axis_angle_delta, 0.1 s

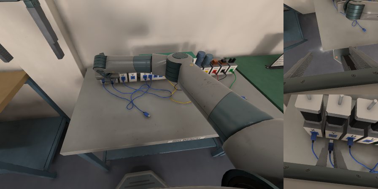R 728 124 60, 50 1 -87, 0 -100 0, 17. L 456 258 423, 0 0 -100, 0 -100 0, 128. Base. Camera 134 -6 588, 65 -8 -75, -12 -99 0

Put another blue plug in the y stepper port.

right position: 0.7 -0.1 -0.9; rotation: -0.40 -0.77 -0.51 0.3; gripper: 0.0
left position: 0.0 -0.1 0.0
base: 0.0 0.0 0.0
